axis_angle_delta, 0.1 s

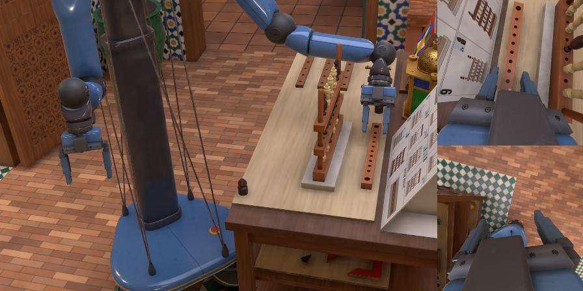R 416 -358 968, 27 -11 -96, -39 -92 0, 94. L 628 428 910, 45 -49 -74, -74 -67 0, 46. Base. Camera 1733 -646 1890, -74 38 -55, 50 86 -8

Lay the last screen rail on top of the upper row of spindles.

right position: 0.0 0.0 0.0
left position: 1.0 -1.0 -1.6
base: 0.0 0.0 0.0
